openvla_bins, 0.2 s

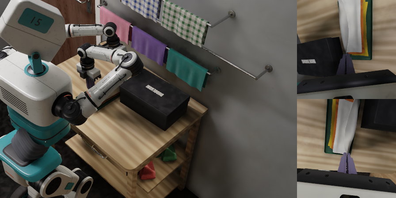R -290 -28 1982, 2 77 64, 74 42 -53, 3. L -145 -141 2094, 19 82 54, -72 -26 64, 2. Base. Camera 1480, 7 -71 -70

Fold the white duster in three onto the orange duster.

120 128 138 114 137 117 12 120 128 138 115 138 119 0 128 128 128
